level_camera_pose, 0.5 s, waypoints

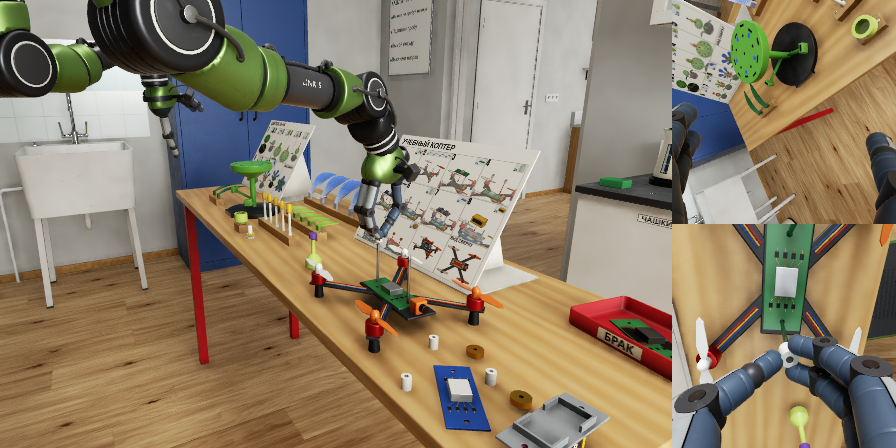R 78 235 783, -6 100 -3, -81 -7 -58, 2, tips 0 -9 144, 12 12 146, -12 8 146. L -390 83 1196, 21 70 68, -21 72 -66, 126, tips 0 75 145, 12 -74 147, -12 -74 147. Base. Camera 1148, 0 27 96, 100 1 0
R520559446494600497419493442002t500500500i500500500m500500500 L403521549521570568479572434126t500500500i500500500m500500500 B500500500

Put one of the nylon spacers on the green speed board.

R519561446494600497419493442000t500503499i500495498m500498499
